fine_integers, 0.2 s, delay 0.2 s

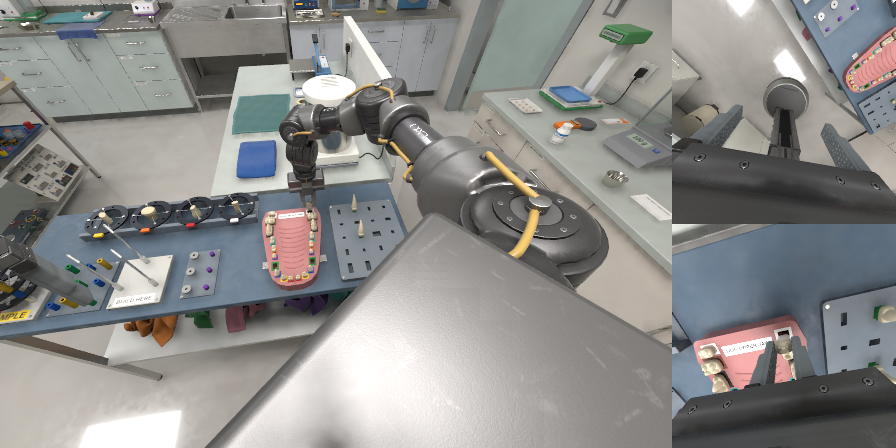R 580 -425 79, 0 0 -100, -61 -79 0, 22. L 371 112 463, 0 0 -100, 0 -100 0, 110. Base. Head -47 52. Camera 102 -56 714, 43 -45 -78, -73 -69 0
57996,-42534,7933,29693,-10186,-23,2173,37077,11182,46280,31415,18,2,11000,0,0,0,-8133,9010

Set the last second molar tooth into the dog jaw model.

58000,-42545,7806,29687,-10183,-18,0,37076,11226,46269,31412,26,1,11000,14,-1,3,-8131,9010
